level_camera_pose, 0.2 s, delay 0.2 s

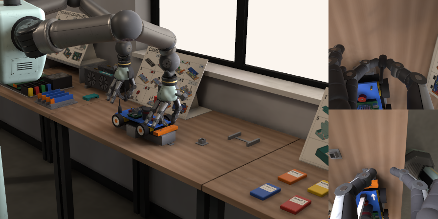R 19 695 1870, 0 100 0, -73 0 -68, 25, tips 0 -22 144, 23 102 129, 0 21 147, -23 101 131. L -181 739 2316, 1 100 3, 84 -2 55, 9, tips 0 13 144, 23 -79 145, 0 -14 145, -23 -83 144. Base. Camera 1623, 0 33 94, 100 0 0
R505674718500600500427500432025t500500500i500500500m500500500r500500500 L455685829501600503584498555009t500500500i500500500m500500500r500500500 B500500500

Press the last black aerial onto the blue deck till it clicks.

Rr500502498 L456683824501600503599498511000t500471482m500543470
